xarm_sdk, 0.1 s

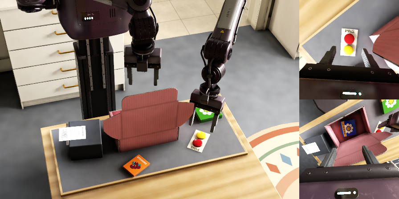R 455 74 1187, -2 2 -100, 32 95 1, 69. L 509 276 977, 23 -19 -96, -65 -76 -1, 69. Base. Camera 1502 -222 2151, -69 21 -69, 28 96 2
right.set_servo_cartesian([455.1, 74.0, 1186.6, 179.3, -1.3, 161.1])
right.set_gripper_position(531)
left.set_servo_cartesian([508.8, 276.0, 977.5, -179.6, -17.1, -40.4])
left.set_gripper_position(533)
base.move(0.0, 0.0, 0.0)

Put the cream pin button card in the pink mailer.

right.set_servo_cartesian([501.3, 68.5, 1218.2, 178.7, -4.4, 152.7])
left.set_servo_cartesian([508.8, 276.0, 977.8, -179.6, -17.0, -40.4])
base.move(0.0, -0.1, 0.0)
